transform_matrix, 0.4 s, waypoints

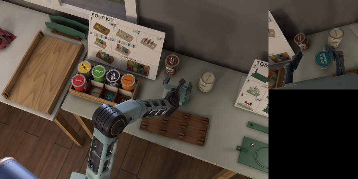R 654 -214 149, 74 -5 -67, -7 -100 -1, 97. Camera -12 -242 1575, 37 15 -92, 26 -96 -6
matrix: 0.665 -0.074 0.743 0.654 -0.054 -0.997 -0.051 -0.214 0.745 -0.007 -0.667 0.149; gripper: 0.097

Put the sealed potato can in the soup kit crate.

matrix: 0.637 -0.259 0.726 0.693 -0.174 -0.966 -0.192 -0.346 0.751 -0.004 -0.661 0.137
